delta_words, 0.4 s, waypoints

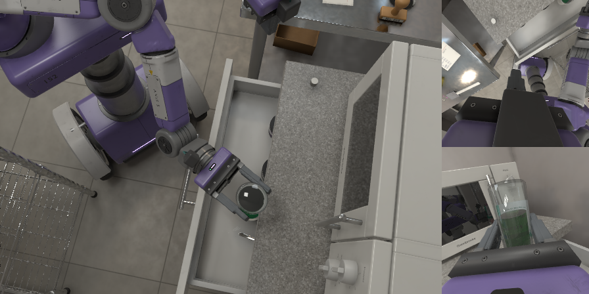R 66 806 100, 74 -17 -65, -64 11 -76, 60. L 90 669 417, 0 100 0, -83 0 -56, 0. Camera 1040, 0 97 26, 100 0 0

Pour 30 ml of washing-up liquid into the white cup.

R left 20 down 5 near 25 tipaway 13 tipright 11 close 10 L right 0 tipaway 0
